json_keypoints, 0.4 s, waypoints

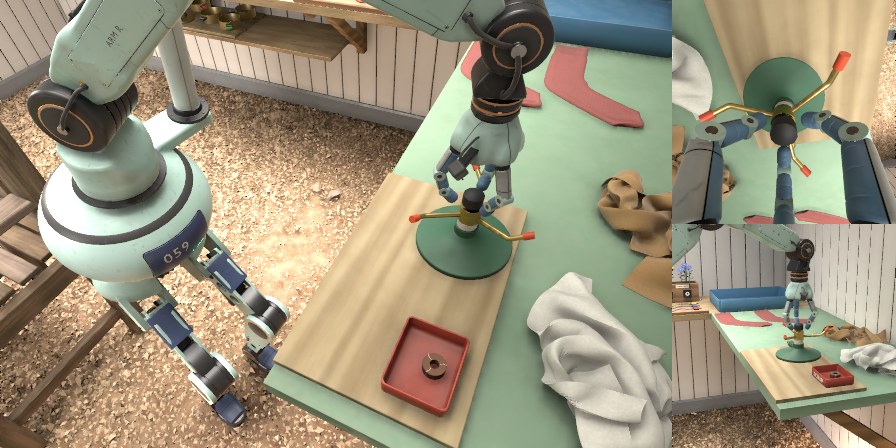R 518 257 944, 0 0 -100, -86 51 0, 46, tips 0 -31 146, 27 15 147, -27 16 146. Base. Camera 656 -232 1417, -44 51 -74, 80 60 -6
{"arm": {"points": [518.2, 256.7, 1063.6, 546.6, 240.3, 943.6, 490.3, 274.0, 943.6], "thumb": [0.0, -30.5, 146.4], "index": [26.8, 15.2, 146.8], "middle": [-26.8, 15.6, 146.3]}, "base": [0.0, 0.0, 0.000]}

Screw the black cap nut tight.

{"arm": {"points": [519.1, 257.0, 1063.3, 542.9, 263.4, 943.2, 494.4, 251.2, 943.3], "thumb": [0.0, -25.5, 146.4], "index": [21.8, 12.2, 146.8], "middle": [-17.8, 10.6, 146.3]}}
